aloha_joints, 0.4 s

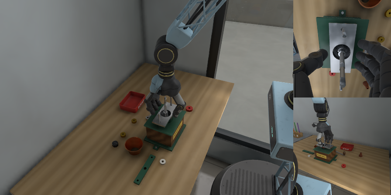R joints -14 21 -1 123 0 35 21, 573 126 149, 2 0 -100, 99 -14 2, 67, tips 0 -46 175, 30 44 178, 0 44 178, -30 44 178. Torso joints 481. Camera 366 763 767, 32 -70 -63, -93 -37 -6
[-0.252, 0.360, -0.011, 2.151, 0.005, 0.611, 0.374, 0.44, 0.000, -0.046, 0.175, 0.030, 0.044, 0.178, 0.000, 0.044, 0.178, -0.030, 0.044, 0.178, 0.481]

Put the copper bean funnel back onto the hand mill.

[-0.253, 0.263, -0.012, 2.111, 0.003, 0.748, 0.375, 0.60, 0.000, -0.058, 0.175, 0.030, 0.056, 0.178, 0.000, 0.056, 0.178, -0.030, 0.056, 0.178, 0.481]
